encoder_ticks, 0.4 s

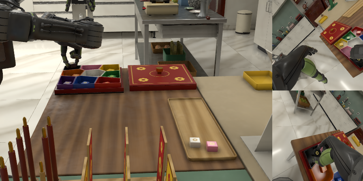R joints 75 -6 -92 98 39 -94 94, 396 154 58, 0 0 -100, 99 14 0, 13, tips 15 27 124, 15 66 126, 7 43 69, -9 41 61, -21 40 55. L joints 75 57 -42 100 84 -89 3, 500 276 275, 1 0 -100, -82 57 0, 96, tips 15 12 123, 21 -106 124, 4 -106 125, -13 -107 122, -28 -104 102. Torso joints 325. Base. Camera -118 -1213 495, 49 79 -37, 85 -53 -1
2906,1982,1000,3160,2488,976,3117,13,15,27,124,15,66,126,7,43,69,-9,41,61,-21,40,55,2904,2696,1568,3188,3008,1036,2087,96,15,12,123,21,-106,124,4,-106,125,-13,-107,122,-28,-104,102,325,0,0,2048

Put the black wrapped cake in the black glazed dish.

2864,1983,981,3141,2445,995,3113,0,14,31,123,15,61,125,7,43,69,-10,41,60,-21,40,55,2905,2696,1568,3187,3009,1035,2088,96,15,12,123,21,-106,124,4,-106,125,-13,-107,122,-28,-104,102,324,0,0,2048
